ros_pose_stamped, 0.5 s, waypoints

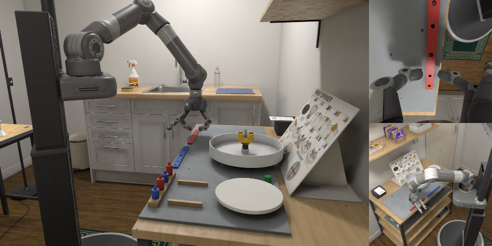R 547 37 34, -2 1 -100, -84 54 2, 32, tips 0 -29 158, 30 124 157, 0 27 160, -30 124 158. Base. Camera 33 -1181 416, 34 91 -25, 93 -36 -2
pose: {position: {x: 0.5466, y: 0.0367, z: 0.0337}, orientation: {x: 0.480, y: -0.877, z: -0.009, w: 0.006}}
gripper: {position: 0.0323}
thumb: {thumb_x: 0.0000, thumb_y: -0.0291, thumb_z: 0.1575}
index: {index_x: 0.0303, index_y: 0.1244, index_z: 0.1572}
middle: {middle_x: 0.0000, middle_y: 0.0265, middle_z: 0.1597}
ring: {ring_x: -0.0303, ring_y: 0.1238, ring_z: 0.1579}
base: {forward: 0.0000, left: 0.0000, turn_left: 0.000}

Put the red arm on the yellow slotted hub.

pose: {position: {x: 0.5464, y: 0.0388, z: 0.0120}, orientation: {x: 0.482, y: -0.876, z: -0.009, w: 0.007}}
gripper: {position: 0.0329}
thumb: {thumb_x: 0.0000, thumb_y: -0.0290, thumb_z: 0.1576}
index: {index_x: 0.0303, index_y: 0.1251, index_z: 0.1563}
middle: {middle_x: 0.0000, middle_y: 0.0268, middle_z: 0.1599}
ring: {ring_x: -0.0303, ring_y: 0.1252, ring_z: 0.1573}
base: {forward: 0.0010, left: 0.0000, turn_left: 0.000}
